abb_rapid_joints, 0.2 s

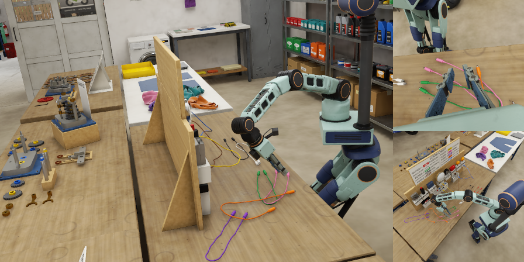R joints -49 66 14 46 1 101 -155, 289 463 85, -48 -32 -82, -56 83 0, 28. Torso joints 293. Base. Camera 242 2039 855, 22 -91 -34, -97 -20 -10
MoveAbsJ [-49.3,65.6,14.0,46.4,1.2,101.3,-155.4], vmax, fine, tool0;
g_MoveTo 27.6;
Set_torso [293.4];
Set_base [0.0,0.0,0.0];

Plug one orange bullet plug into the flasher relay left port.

MoveAbsJ [-49.2,65.6,14.0,46.4,1.2,101.4,-155.5], vmax, fine, tool0;
Set_base [-12.2,28.3,0.0];
